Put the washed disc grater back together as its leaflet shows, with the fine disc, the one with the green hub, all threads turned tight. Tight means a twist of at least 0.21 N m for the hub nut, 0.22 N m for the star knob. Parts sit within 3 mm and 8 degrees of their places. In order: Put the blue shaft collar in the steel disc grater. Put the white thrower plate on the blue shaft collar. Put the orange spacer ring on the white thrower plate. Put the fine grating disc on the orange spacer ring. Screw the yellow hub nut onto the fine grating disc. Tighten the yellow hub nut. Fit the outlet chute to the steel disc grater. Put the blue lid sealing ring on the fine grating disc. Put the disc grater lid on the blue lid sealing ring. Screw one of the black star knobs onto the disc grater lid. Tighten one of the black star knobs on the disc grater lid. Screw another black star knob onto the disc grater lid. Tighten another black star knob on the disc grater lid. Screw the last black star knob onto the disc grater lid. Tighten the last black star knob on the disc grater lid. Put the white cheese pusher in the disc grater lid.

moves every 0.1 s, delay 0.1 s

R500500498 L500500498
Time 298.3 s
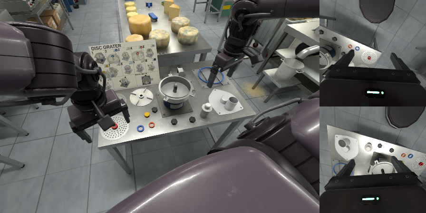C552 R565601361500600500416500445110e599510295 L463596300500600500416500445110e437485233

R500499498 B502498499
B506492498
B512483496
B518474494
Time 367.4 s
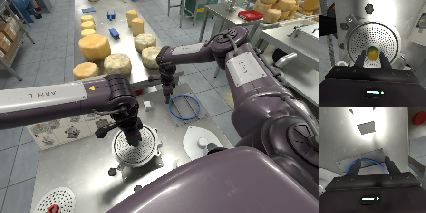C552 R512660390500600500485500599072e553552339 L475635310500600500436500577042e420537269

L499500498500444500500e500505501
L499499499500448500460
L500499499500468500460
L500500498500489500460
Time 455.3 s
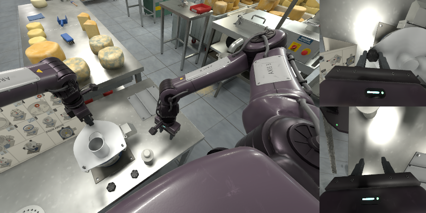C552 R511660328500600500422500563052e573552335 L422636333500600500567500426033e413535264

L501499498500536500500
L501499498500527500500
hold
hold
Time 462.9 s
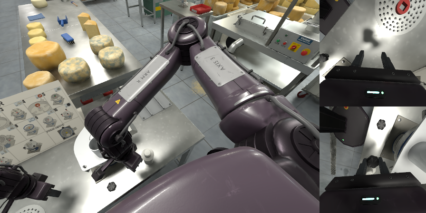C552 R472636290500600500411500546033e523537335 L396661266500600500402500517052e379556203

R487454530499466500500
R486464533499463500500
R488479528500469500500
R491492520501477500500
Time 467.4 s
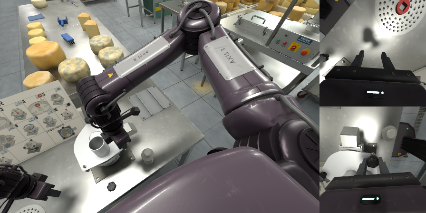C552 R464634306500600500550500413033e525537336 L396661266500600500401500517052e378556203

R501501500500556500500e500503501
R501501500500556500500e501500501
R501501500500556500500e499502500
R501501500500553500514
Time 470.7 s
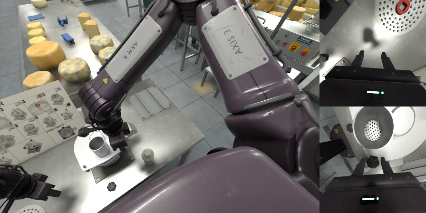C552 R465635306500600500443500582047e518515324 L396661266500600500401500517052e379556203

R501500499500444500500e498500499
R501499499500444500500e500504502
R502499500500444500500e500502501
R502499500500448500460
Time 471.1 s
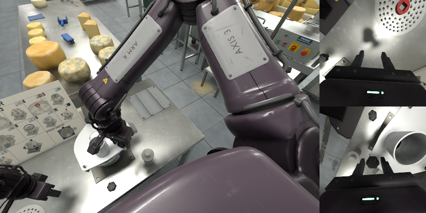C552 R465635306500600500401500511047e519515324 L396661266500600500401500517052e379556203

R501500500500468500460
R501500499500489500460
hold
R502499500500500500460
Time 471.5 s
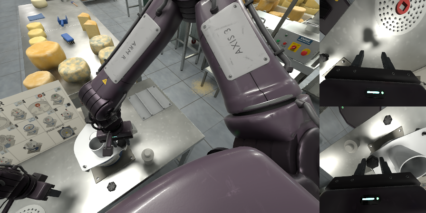C552 R465635305500600500401500483034e517513323 L396661266500600500402500517052e379556203

hold
hold
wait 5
R502499501500524501500
R502499501500547501500
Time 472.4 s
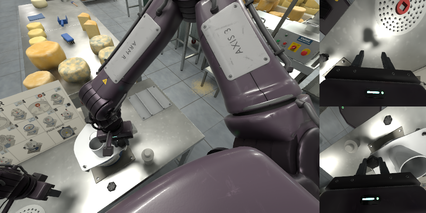C552 R465635306500600500401500487033e518515324 L396661266500600500402500517052e379556203

R502499501500555500500
R502499501500556500500
R502499500500556500500e504513509
R502499500500556500500
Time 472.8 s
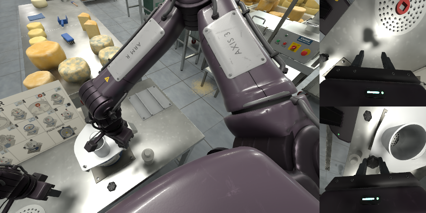C552 R465635306500600500423500564033e521521329 L396661266500600500401500517052e379556203

R502499500500557500500
R502499500500556500500
R502499500500556500500e503513506
R502499500500556500500
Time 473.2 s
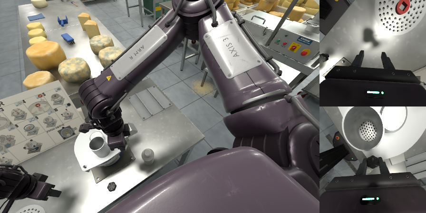C552 R465635305500600500498500600033e523527332 L396661266500600500402500517052e379556203

R502499500500556500500
R502499500500556500500
R502499500500556500500e502512504
R502499500500556500500
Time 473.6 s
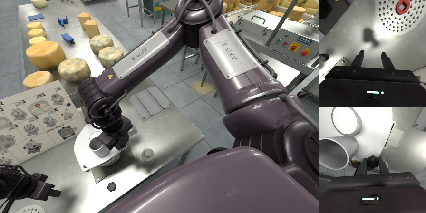C552 R465635305500600500573500568033e525533334 L396661266500600500402500517052e379556203

R502499500500556500500
R502499500500556500500
R502499500500556500500e500505501
R502499500500556500500e500497500
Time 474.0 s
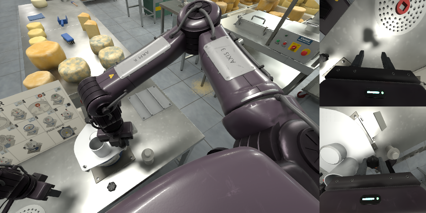C552 R465635306500600500599500490033e526538336 L396661266500600500402500517052e379556203

R502499500500555500500
R502499500500555500500e498498499
R502499500500556500500e498497499
R502499500500556500500e499502500
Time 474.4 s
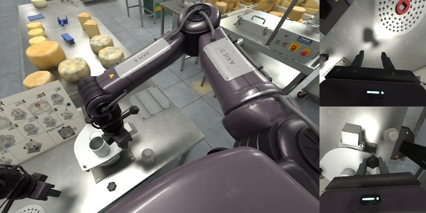C552 R465635306500600500559500419033e526537336 L396661266500600500402500517052e379556203

R502499500500556500500e500499500
R502499500500556500500
R501499500500556500500e501507502
R501499500500552501514
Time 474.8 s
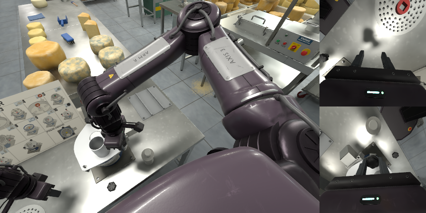C552 R465635306500600500478500402033e526539336 L396661266500600500401500517052e379556203

R502499500500532501500
R502499500500511500500
R501499500
hold
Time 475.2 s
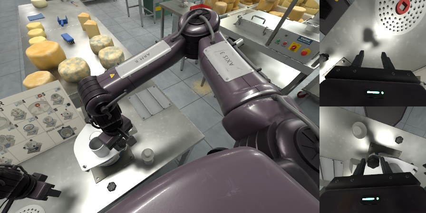C552 R465635306500600500442500418047e526541336 L396661266500600500402500517052e379556203

hold
hold
hold
R502500499500477500500
R502500499500453500500e498489498
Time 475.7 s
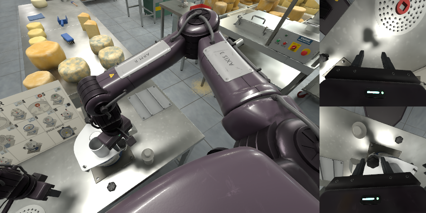C552 R465635306500600500454500411047e526540336 L396661266500600500401500517052e379556203

R501499500500445500500
R501499500500444500500e496486496
R501500499500444500500
R502499500500444500500
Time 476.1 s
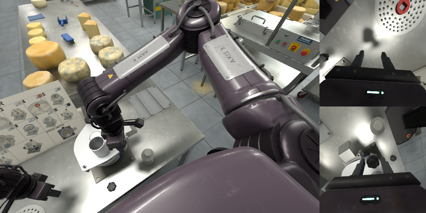C552 R465635306500600500536500407047e525534335 L396661266500600500401500517052e379556203

R502499500500444500500e497487496
R501499499500445501500
R501500500500445501500
R502500500500444500500e495486493
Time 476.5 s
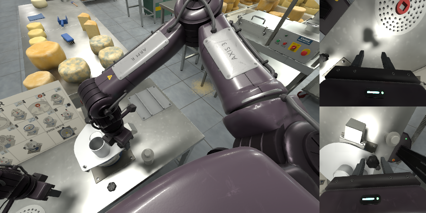C552 R465635306500600500594500465047e524530333 L396661266500600500401500517052e379556203

R501499500500444500500
R501499499500444500500
R502499499500444500500e494486492
R502499500500445501500
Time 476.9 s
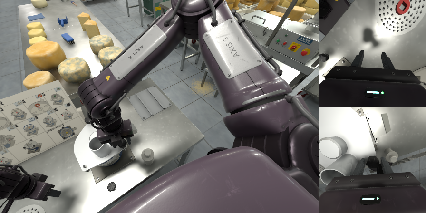C552 R465635306500600500588500547047e521523329 L396661266500600500401500517052e379556203

R501499500500445501500
R501500500500444500500e492486489
R501500500500444500500
R501499499500444501500e496492494
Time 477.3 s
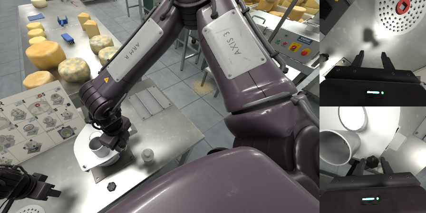C552 R465635306500600500523500597047e519516325 L396661266500600500402500517052e379556203

R502499499500445501500e498497497
R502499500500445500500e500502501
R502499500501444500500
R501499500500444501500e499501500
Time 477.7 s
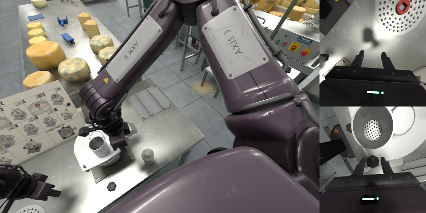C552 R465635306500600500443500582047e518515324 L396661266500600500402500517052e379556203

R501499500500444500500e499501501
R502500500500444500500e500503502
R501500500500444500500
R501500499500448500460
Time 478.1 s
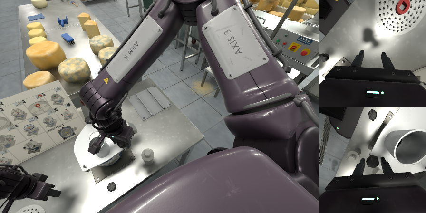C552 R465635306500600500401500512047e518515324 L396661266500600500402500517052e379556203

R501499499500468500460
R502499499500489500460
hold
R502500500500500500464
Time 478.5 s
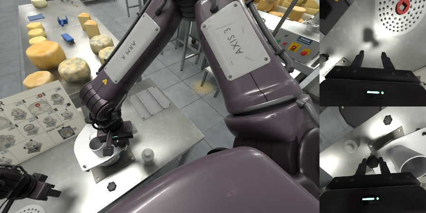C552 R465635306500600500402500483034e517513322 L396661266500600500401500517052e379556203

hold
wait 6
R502500500500524500500
R502500500500547500500
R502500500500555500500
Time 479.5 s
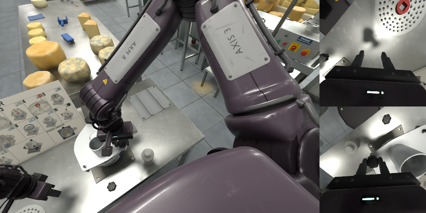C552 R465635306500600500400500507033e519515325 L396661266500600500401500517052e379556204

R502500500500556500500
R502500500500556500500
R502500500500556500500e504514509
R501500500500556500500
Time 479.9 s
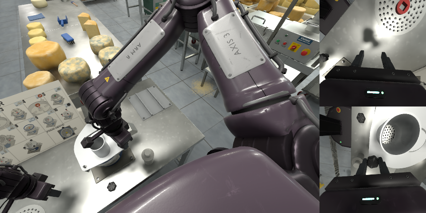C552 R465635306500600500439500579033e522522329 L396661266500600500402500517052e379556203

R501500500500556500500
R501500500500556500500
R501500500500556500500e503513506
R502500500500556500500
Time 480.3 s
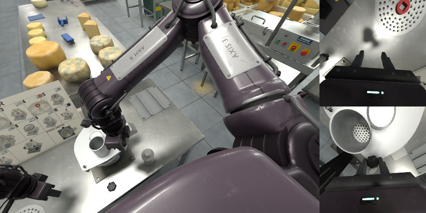C552 R465635306500600500519500598033e523528332 L396661266500600500402500517052e379556203

R502500500500556500500
R502500500500556500500
R502500500500556500500e502513504
R502500500500556500500
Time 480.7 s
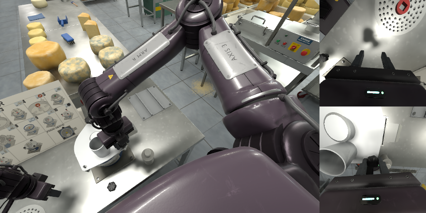C552 R465635305500600500586500551033e525534335 L396661266500600500402500517052e379556203

R502500501500556500500
R502500501500555500500e501509502
R502500501500556500500e498499499
R502500501500556500500
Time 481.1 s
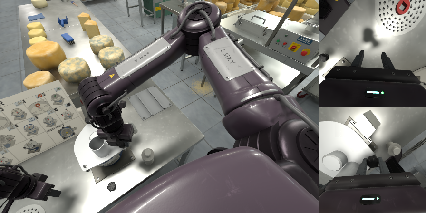C552 R465635306500600500595500470033e526537336 L396661266500600500402500517052e379556204

R502500500500556500500e499499500
R502500500500556500500e498497499
R502500500500555500500
R502500500499556500500e500499500
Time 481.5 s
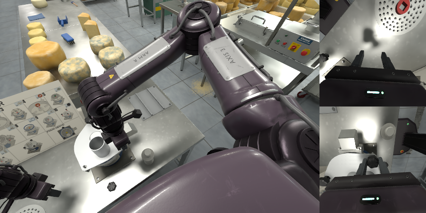C552 R465635306500600500540500409033e526538336 L396661266500600500402500517052e379556204

R502500500499556500500
R502500500500556500500e501507502
R502500500500552500514
R502500500499532500500
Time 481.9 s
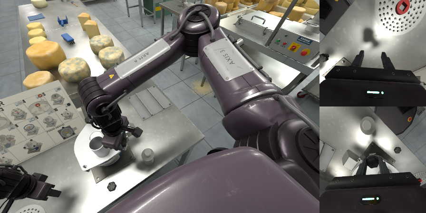C552 R465635306500600500459500409033e526540336 L396661266500600500401500517052e379556203

R502500500500511500500
hold
hold
hold
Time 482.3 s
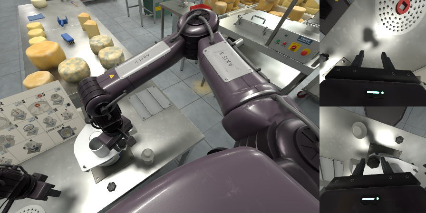C552 R465635306500600500442500418047e526541336 L396661266500600500402500517052e378556203

hold
hold
hold
R501499499
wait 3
R501500500500477500500e499493499
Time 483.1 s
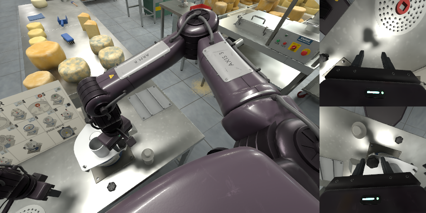C552 R465635305500600500443500418047e526541336 L396661266500600500401500517052e379556203

R502500500500453500500
R502499499500444500500e497487497
R501499499500443500500
R501499499500443500500e498487497
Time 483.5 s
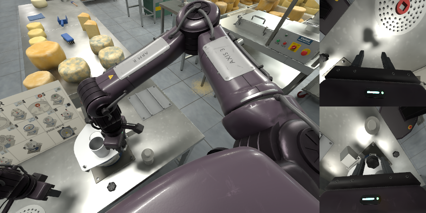C552 R465636305500600500517500401047e525536335 L396661266500600500401500517052e379556203

R502500500500444500500
R502500500500444500500e496487495
R501499500500443500500
R501499500500443501500e496486494
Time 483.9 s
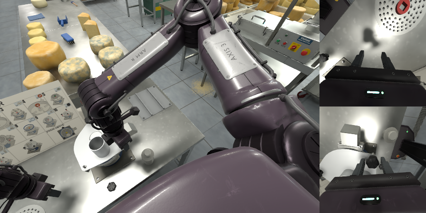C552 R465635305500600500585500448047e523530333 L396661266500600500402500517052e379556203

R501500499500444500500
R501499499500444500500
R501499500500444500500e494486492
R502499500500443500500
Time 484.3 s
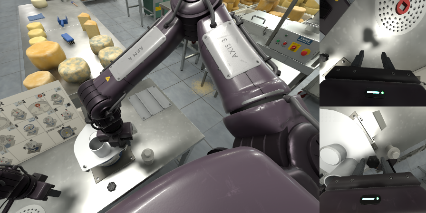C552 R464636305500600500595500530047e521524330 L396661266500600500401500517052e379556203

R502500500500443500500
R502500500500444501500e494486490
R501499499500444501500
R501499499500443500500
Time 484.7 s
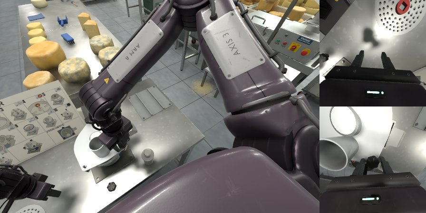C552 R465636305500600500540500592047e519517326 L396661266500600500401500517052e379556203

R501499500500443500500e497496496
R501499500500444500500e500501501
R502499500500444500500e500501501
R502500500500444500500e500502501
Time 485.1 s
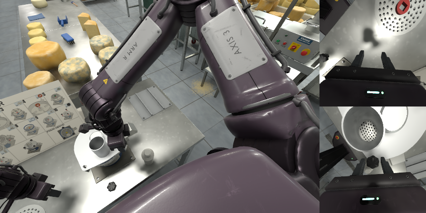C552 R465635306500600500456500590047e518516324 L396661266500600500402500517052e379556203

R501500499500447500460
R501499499500467500460e498499499
R501499500500489500460
hold
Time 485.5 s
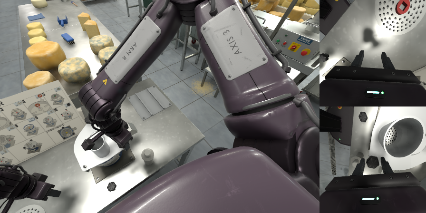C552 R465636306500600500418500558047e518516324 L396661266500600500401500517052e379556203

R502500500
R501499500500500501466
hold
hold
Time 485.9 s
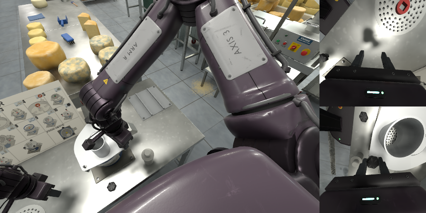C552 R465636305500600500418500557033e518516324 L396661266500600500402500517052e379556203

R501499500500524500500
R501499500500548500500
R501499500500556500500
R502499500500556500500e505514509
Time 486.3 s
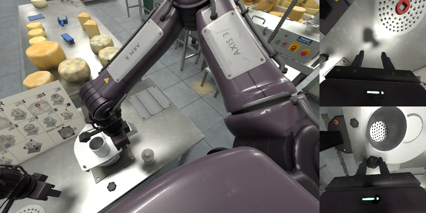C552 R465636305500600500462500592033e520520328 L396661266500600500401500517052e379556203

R502499500500556500500
R502500500500557500500
R502500500500557500500e503514507
R502500499500557500500
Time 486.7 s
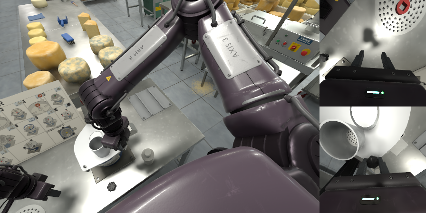C552 R465636306500600500545500590033e523526331 L396661266500600500401500517052e379556203

R501500499500557500500
R501500499500556500500
R501500499500556500500e501513504
R501500499500556500500
